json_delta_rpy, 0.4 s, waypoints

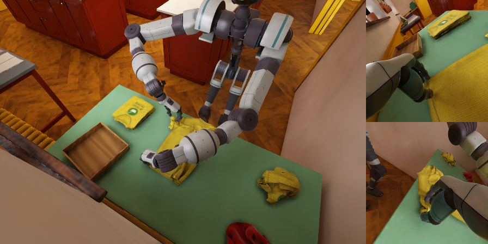R 504 -186 34, 1 1 -100, 0 100 1, 36, tips 21 30 154, 30 86 155, 6 86 155. L 849 -116 30, 0 0 -100, 0 100 0, 32, tips 21 -32 153, 30 -85 155, 6 -84 154. Base. Camera 1106 192 974, -51 -26 -82, -48 87 2

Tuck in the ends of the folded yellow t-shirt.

{"right": {"position": {"x": -0.5, "y": -0.7, "z": -1.5}, "rotation": {"roll": 0.0, "pitch": 0.0, "yaw": -0.1}, "thumb": {"thumb_x": -0.1, "thumb_y": 0.1, "thumb_z": 0.0}, "index": {"index_x": 0.0, "index_y": -0.1, "index_z": 0.0}, "middle": {"middle_x": 0.0, "middle_y": -0.1, "middle_z": 0.0}}, "left": {"position": {"x": 0.1, "y": 0.3, "z": -0.5}, "rotation": {"roll": -0.4, "pitch": -0.2, "yaw": 0.0}, "thumb": {"thumb_x": 0.0, "thumb_y": 0.5, "thumb_z": -0.6}, "middle": {"middle_x": 0.0, "middle_y": -0.1, "middle_z": 0.0}}}
